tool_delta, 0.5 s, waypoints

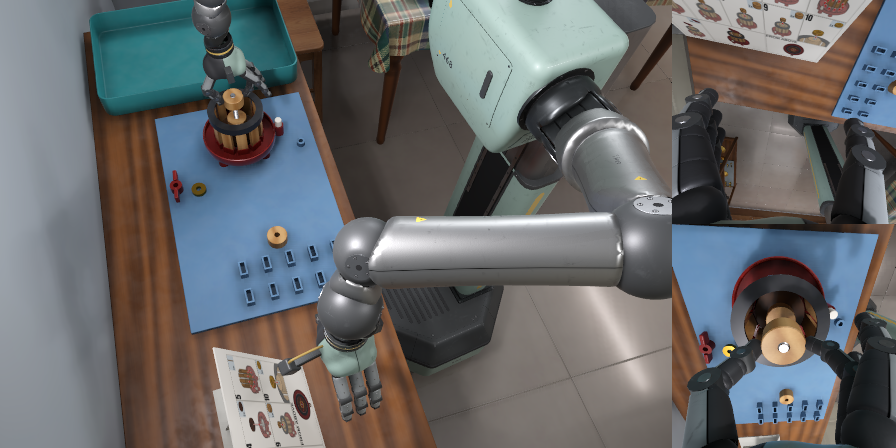R -203 989 906, 5 100 4, 92 -7 37, 42, tips 0 -31 145, 23 78 145, 0 29 146, -23 78 145. L 42 836 234, 0 100 0, -40 0 92, 126, tips 0 76 145, 23 -74 147, 0 -74 147, -23 -74 147. Base. Camera 1183, 4 87 49, 100 -4 0

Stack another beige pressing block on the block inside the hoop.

R499497549500500500485t500509498i500500500m500488497r500500500 L500500500 B500500500
